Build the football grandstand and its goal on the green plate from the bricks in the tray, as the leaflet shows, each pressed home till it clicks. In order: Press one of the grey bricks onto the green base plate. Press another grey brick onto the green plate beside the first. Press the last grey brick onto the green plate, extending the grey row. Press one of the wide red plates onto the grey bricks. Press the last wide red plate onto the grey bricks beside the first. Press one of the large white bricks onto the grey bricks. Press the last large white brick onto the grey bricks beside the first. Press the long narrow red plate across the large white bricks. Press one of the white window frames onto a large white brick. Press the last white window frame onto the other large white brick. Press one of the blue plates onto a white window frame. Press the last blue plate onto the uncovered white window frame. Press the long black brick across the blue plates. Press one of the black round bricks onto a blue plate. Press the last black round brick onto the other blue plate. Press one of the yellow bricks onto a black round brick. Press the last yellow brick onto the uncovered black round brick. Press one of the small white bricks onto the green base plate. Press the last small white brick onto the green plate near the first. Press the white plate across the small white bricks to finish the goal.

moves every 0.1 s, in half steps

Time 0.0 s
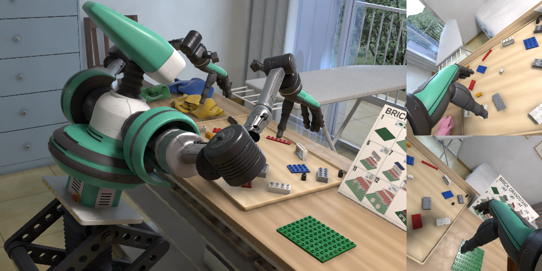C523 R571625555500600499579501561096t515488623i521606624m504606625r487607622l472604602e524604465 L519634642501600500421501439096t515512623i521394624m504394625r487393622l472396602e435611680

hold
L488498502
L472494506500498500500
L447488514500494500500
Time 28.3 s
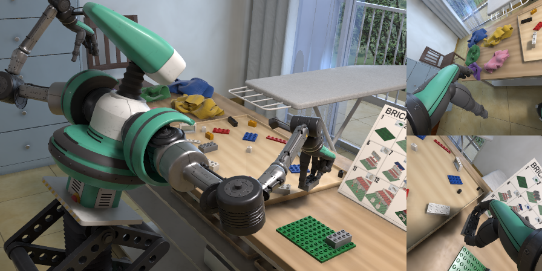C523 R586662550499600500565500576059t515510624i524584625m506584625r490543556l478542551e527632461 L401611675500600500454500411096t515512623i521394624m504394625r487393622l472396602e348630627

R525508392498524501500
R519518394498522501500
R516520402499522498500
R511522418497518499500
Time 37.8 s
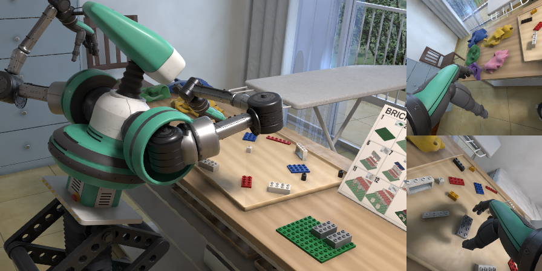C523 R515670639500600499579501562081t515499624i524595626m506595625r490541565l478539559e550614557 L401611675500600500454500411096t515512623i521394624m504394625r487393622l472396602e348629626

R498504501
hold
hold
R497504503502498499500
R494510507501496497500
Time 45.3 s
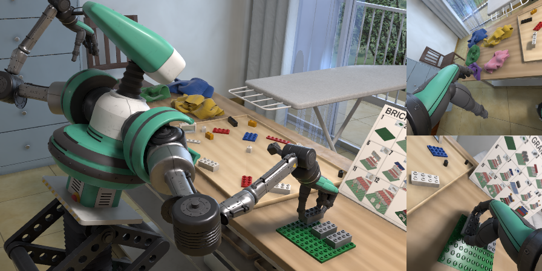C523 R584673528499600501580500560059t516510625i524584626m506584625r490543556l478542551e507637453 L401611675500600500454500411096t515512623i521394624m504394625r487393622l472396602e348629626

R500514500
R500510500
R500508500
R500508500
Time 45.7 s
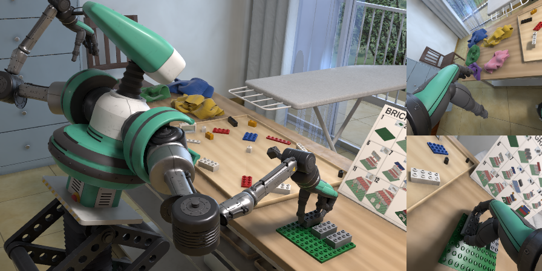C523 R584675528499600501580500560059t516510625i524584626m506584625r490543556l478542551e506637452 L401611675500600500454500411096t515512623i521394624m504394625r487393622l472396602e348629626

R500506500t500518498i500491499
R498504501
hold
hold
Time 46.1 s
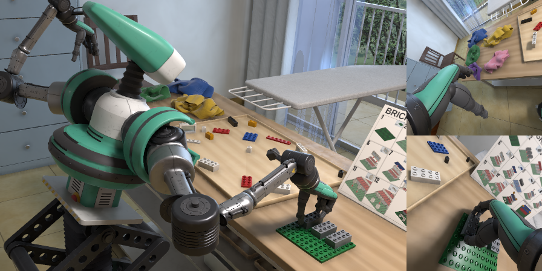C523 R583676528499600501580500560059t515510624i524584625m506584625r490543556l478542551e506637452 L401611675500600500454500411096t515512623i521394624m504394625r487393622l472396602e348629626

R500500500
Rt501522497i500490499m499488498
R500504500t502533493i499484498m499483496r500500501l500500501
R500510500t502536492i499483498m499481496
R500514500t502538491i499482498m500481496
R500518500r500500499
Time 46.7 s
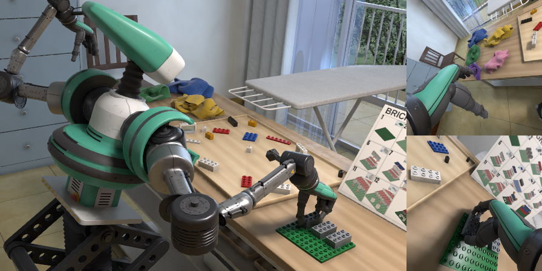C523 R583677528500600501580500560058t515511624i524583625m506583625r490543557l478542551e506636452 L401611675500600500454500411096t515512623i521394624m504394625r487393622l472396602e348629626

R500522500
R500526500e498510501
R502528499e501508502
R500530500499500503500
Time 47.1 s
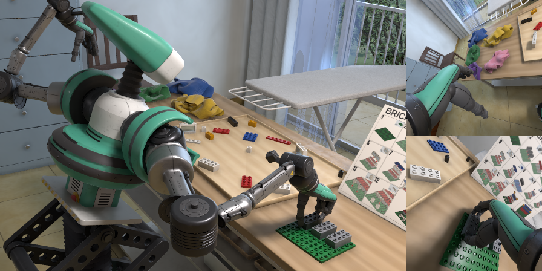C523 R583678528500600501580499560058t515511624i524583625m506583624r490543556l478542551e506638452 L401611675500600500454500411096t515512623i521394624m504394625r487393622l472396602e348629626

hold
hold
R501514497
R499502498
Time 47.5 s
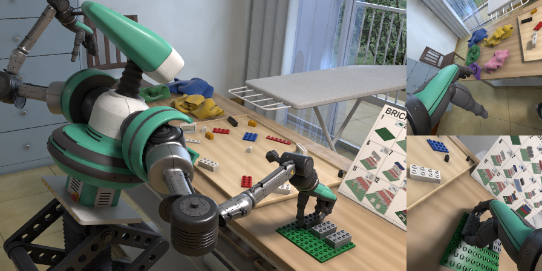C523 R583677528500600501580500559058t515511624i524583625m506583624r490543556l478542551e506637452 L401611675500600500454500411096t515512623i521394624m504394625r487393622l472396602e347629626

R500500500
hold
hold
hold
Rt502528495i498487499m500486498
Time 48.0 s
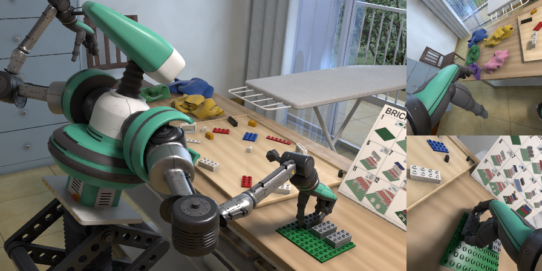C523 R583677528499600501580500560058t515510624i524583625m507583625r490543556l478542551e506637452 L401611675500600500454500411096t515512623i521394624m504394625r487393622l472396602e347629626

Rt500510500i499495500m500495500
Rt500499500i500501500m500501500
Rt500499500m500501500
Rt500499500i501502500m500502500
Rt500498500i500502500m500502500
Rt500494500i500506500m500505500r500499501l500499501
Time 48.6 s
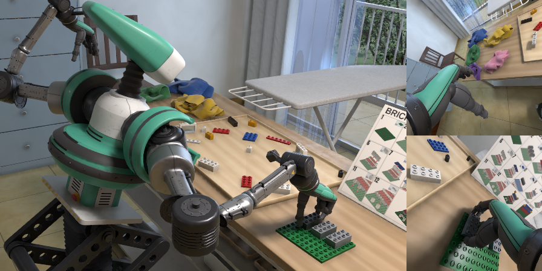C523 R583678528499600500580501560065t515507624i525586625m507586625r490543556l478542551e506637452 L401611675500600500454500411096t515512623i521394624m504394625r487393622l472396602e347629626

Rt500494500i499507500m500507500r500497503
Rt500496500i499503500m500504500r500498506l501498504
Rt500499500m500501500r500499504l501499506
Rt500501500r500500503l501499505
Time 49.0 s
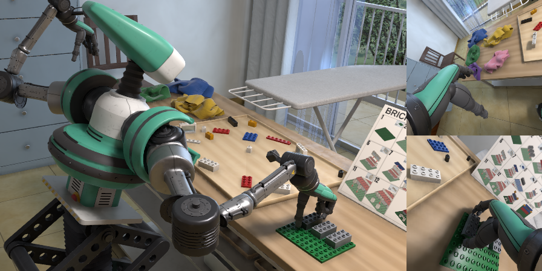C523 R583678528499600500580501560074t515502624i524591625m507591625r490540561l478540556e506637452 L401611675500600500454500411096t515512623i521394624m504394625r487393622l472396602e347629626

Rr500500502l501500504
R500498500r500500502l500500502
R500494500r500500502
R500490500r500500502l500500501
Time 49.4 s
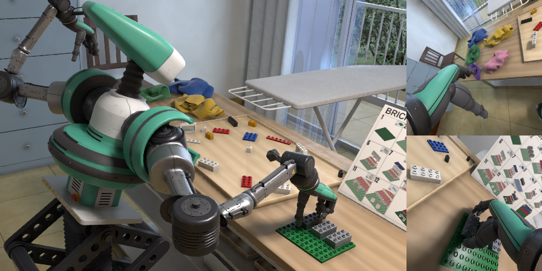C523 R583677528499600500580501560073t515503624i524590625m507591625r490540564l478539559e506637452 L401611675500600500454500411096t515512623i521394624m504394625r487393622l472396602e347629626

R500480500r500500502
R500472500r500500502
R500470500
R499476498
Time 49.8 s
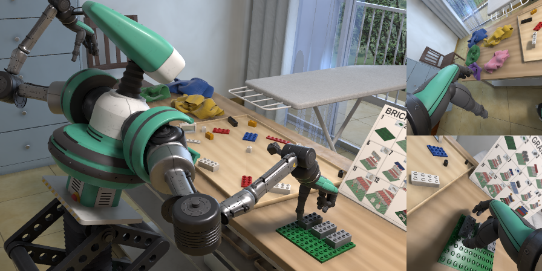C523 R583672528499600500580500560073t515503624i524590625m507591625r490540566l478539560e507637453 L401611675500600500454500411096t515512623i521394624m504394625r487393622l472396602e347629626

R499486498
hold
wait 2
Ri500501500m500499500
Rt500497501i498505501m499488498
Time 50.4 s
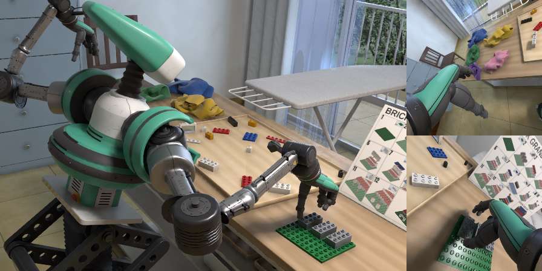C523 R583670528499600500580500560073t515503624i524591625m507590625r490540566l478539560e507637453 L401611675500600500454500411096t515512623i521394624m504394625r487393622l472396602e347629626

Rt500491500i495510500m498468484
Rt501487499i494511499m499457461
Rt501489498i494509498m501469456
Rm501487469
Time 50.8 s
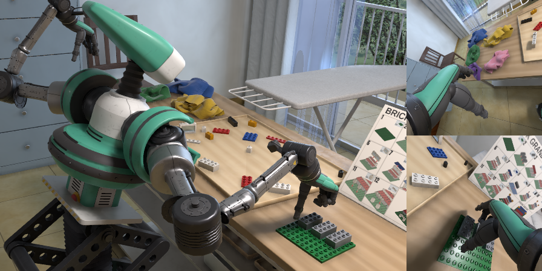C523 R583671528499600500580501560071t515489623i516605624m506545582r490540566l478539560e507637453 L401611675500600500454500411096t515512623i521394624m504394625r487393622l472396602e347629626

hold
Rm500499495
hold
R499494509t500510501i500495501
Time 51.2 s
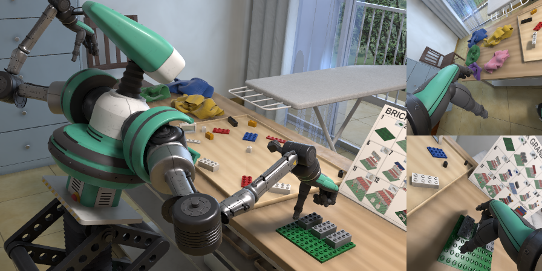C523 R583670528499600500580501560071t516488623i515605624m506544574r490540566l478539560e507637453 L401611675500600500454500411096t515512623i521394624m504394625r487393622l472396602e347629626

R497484520500498500500t500515501i500489501
R493478543500494500500t500514498i500489501e534500510
R490480568500490500500t499511493i499488495
R485484589500488500500t500512486i500486487
